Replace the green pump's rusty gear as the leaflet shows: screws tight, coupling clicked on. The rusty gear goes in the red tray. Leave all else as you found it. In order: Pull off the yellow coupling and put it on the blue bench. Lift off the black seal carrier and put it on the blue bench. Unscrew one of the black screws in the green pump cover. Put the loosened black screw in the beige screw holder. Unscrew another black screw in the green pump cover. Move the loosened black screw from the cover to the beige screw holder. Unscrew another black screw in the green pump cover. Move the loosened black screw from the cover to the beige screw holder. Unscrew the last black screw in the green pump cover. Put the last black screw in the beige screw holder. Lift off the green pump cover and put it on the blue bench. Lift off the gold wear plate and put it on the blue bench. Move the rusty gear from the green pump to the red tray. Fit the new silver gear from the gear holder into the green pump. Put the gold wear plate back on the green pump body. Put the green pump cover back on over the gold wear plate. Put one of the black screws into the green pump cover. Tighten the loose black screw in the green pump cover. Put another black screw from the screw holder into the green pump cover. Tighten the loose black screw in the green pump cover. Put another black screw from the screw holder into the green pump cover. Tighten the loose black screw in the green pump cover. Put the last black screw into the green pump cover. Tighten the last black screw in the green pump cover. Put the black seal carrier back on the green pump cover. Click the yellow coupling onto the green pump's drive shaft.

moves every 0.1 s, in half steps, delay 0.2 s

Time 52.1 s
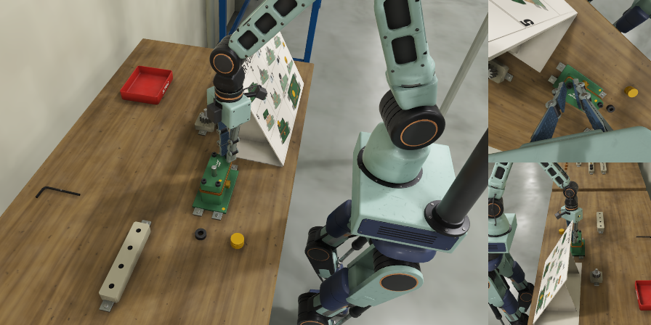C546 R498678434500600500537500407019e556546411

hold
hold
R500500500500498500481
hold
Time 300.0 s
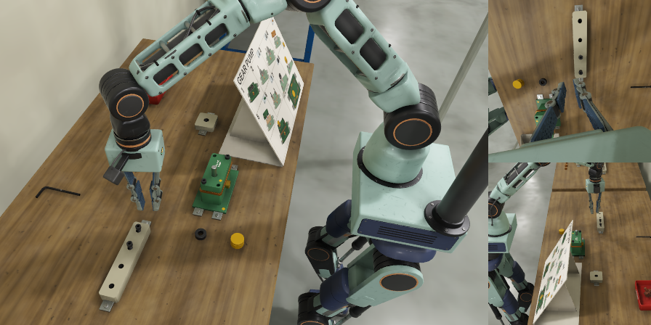C546 R453669382501600500401501513021e528567418

R465532465500538500500
R473542472499538502500
R479548480499536502500
R488544488499528502500
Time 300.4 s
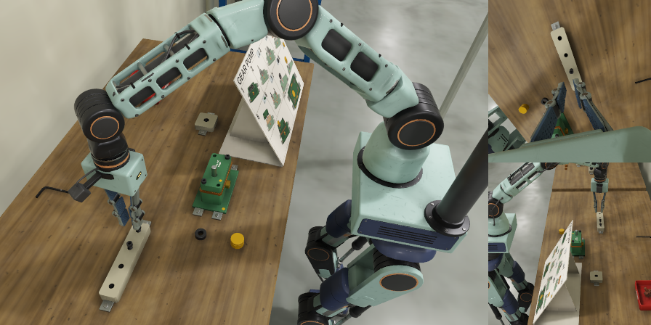C546 R446675375501600500407501538021e520575411

R494534494499520502500
R498516499500510500500
R500502500500504500500
hold
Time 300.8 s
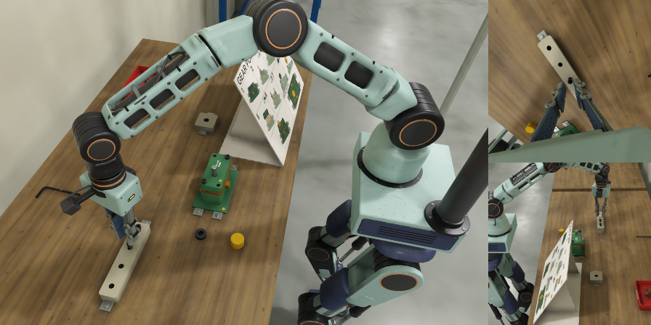C546 R445682373501600500415501552021e518579408

R502500501
hold
R499506502
R499522502
R499536502
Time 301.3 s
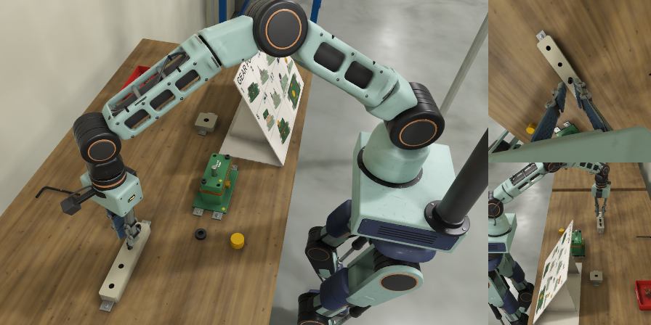C546 R445683373500600500415500552021e518579408

R502536501
R502526501
R500512500
hold
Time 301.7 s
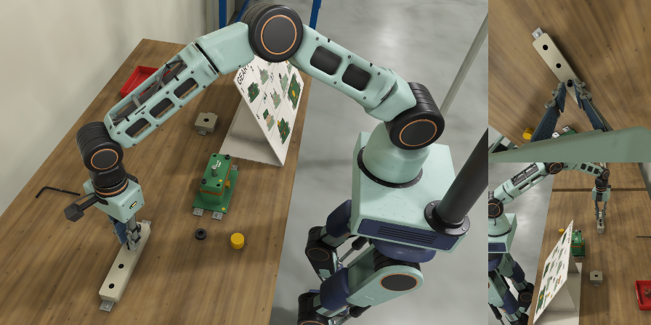C546 R445690374500600500415501552021e516582408

hold
R500500500502500501479
hold
hold
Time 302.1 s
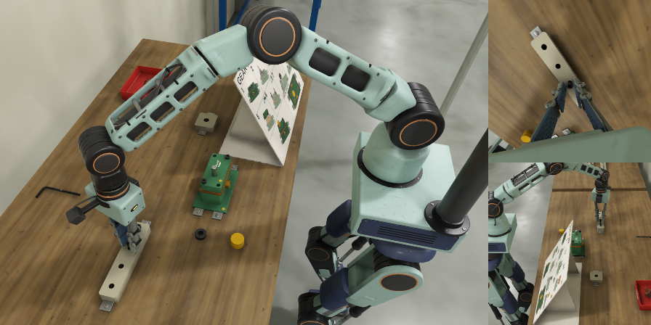C546 R445690374500600500415500552016e516582408

hold
hold
hold
R500498500
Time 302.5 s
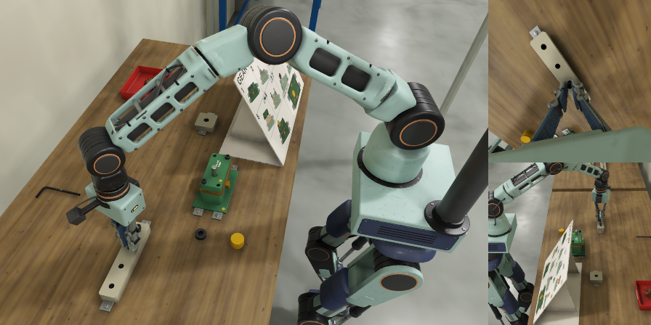C546 R445690374500600501415500552012e516582408

R500484500500502500500
R500464500500504500500
R500450500500506500500
R500446500500508500500
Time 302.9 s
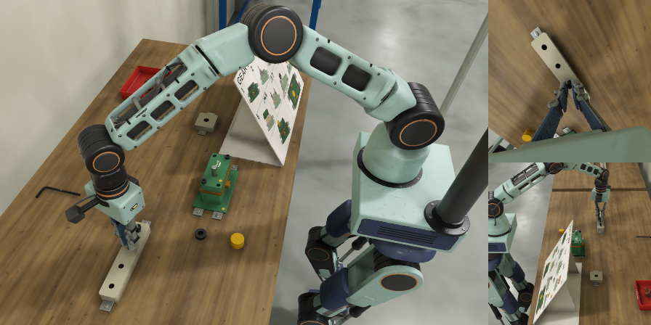C546 R445687374500600501416500554012e517580408

R503434507498510499500e518472513
R510416515498512499500e526462518
R525416536500514500500
R544434559501514498500
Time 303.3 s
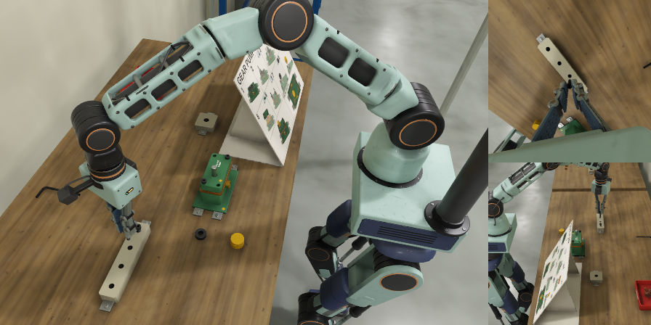C546 R446672375500600500420500560012e522573410

R556462578501514498500
R561484588501514498500
R565498590501514498500
R563500589501514498500
